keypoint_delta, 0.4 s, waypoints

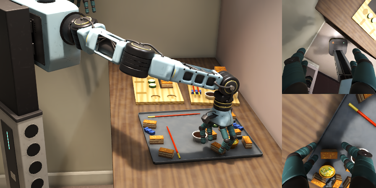R 268 746 1197, -7 100 -5, -66 0 75, 59, tips 19 -38 131, 19 38 131, -19 37 131, -19 -37 131. L -264 454 1899, 0 100 0, 65 0 -76, 112, tips 19 66 131, 19 -66 131, -19 -66 131, -19 66 131. Base. Camera 789, 1 43 90, 100 -2 0

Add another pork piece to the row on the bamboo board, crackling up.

R499513501491499510510499488t500508500i500491500m500492500r500508500 L499500500501500501501500501 B500500500
